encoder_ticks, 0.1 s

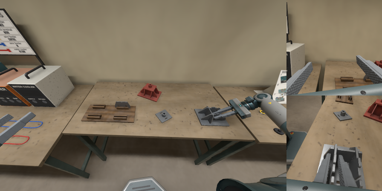R joints 11 67 -6 68 -64 95 -98, 477 -570 62, 12 75 -65, 99 -15 0, 22. L joints -16 25 63 140 -95 65 -7, 425 484 300, 97 -22 -7, -20 -95 23, 128. Torso joints 757. Base. Camera 135 -10 638, 73 -8 -68, -11 -99 0
2178,2808,1981,2823,1315,3130,928,22,1871,2327,2760,3639,963,2788,1965,128,757,0,0,2048

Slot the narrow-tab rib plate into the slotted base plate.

2177,2808,1981,2821,1315,3131,927,22,1872,2327,2760,3639,963,2788,1966,128,757,0,0,2048
